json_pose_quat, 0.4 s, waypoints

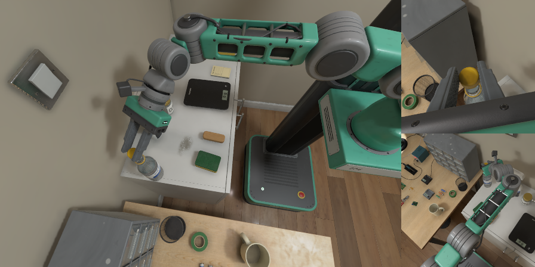R 267 -725 262, 68 -36 -64, -47 -88 0, 30. Camera 391 -507 706, -42 -8 -90, -16 99 -2
{"arm": {"position": [0.267, -0.725, 0.262], "rotation": [0.102, 0.879, -0.220, 0.410], "gripper": 0.030}}

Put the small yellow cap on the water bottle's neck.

{"arm": {"position": [0.267, -0.724, 0.255], "rotation": [0.101, 0.879, -0.221, 0.410], "gripper": 0.000}}
